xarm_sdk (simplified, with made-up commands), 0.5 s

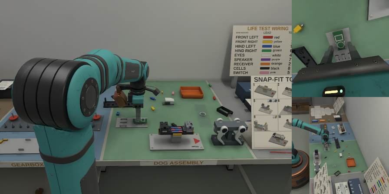R 602 26 47, 0 0 -100, -96 -29 0, 46. Camera -208 -238 616, 84 24 -48, 27 -96 0
arm.set_servo_cartesian([601.9, 26.2, 46.9, -179.8, 0.0, -73.1])
arm.set_gripper_position(354)

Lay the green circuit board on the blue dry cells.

arm.set_servo_cartesian([601.8, 25.8, 24.2, -179.8, 0.0, -73.1])
